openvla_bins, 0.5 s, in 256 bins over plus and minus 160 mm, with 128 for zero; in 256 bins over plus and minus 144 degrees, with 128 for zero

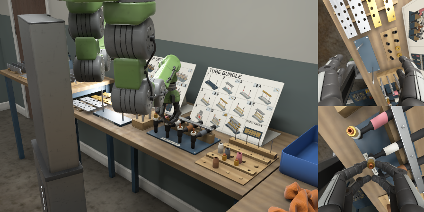R 44 65 1450, 0 94 35, 95 -11 30, 14, tips 19 -14 146, 18 15 147, -18 8 144, -18 -8 144. L -255 -159 1716, 0 93 36, 92 -14 37, 126, tips 18 74 147, 18 -74 147, -18 -74 147, -18 74 147. Base. Camera 1529, 0 -93 -35

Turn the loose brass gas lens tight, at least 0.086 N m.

114 127 132 128 180 147 0 128 126 129 128 132 130 128 130 130 128 125 130 128 128 128 128 128 128 255 128 128 128 128 128 128 128 128 128 128 128 128 128 128 128
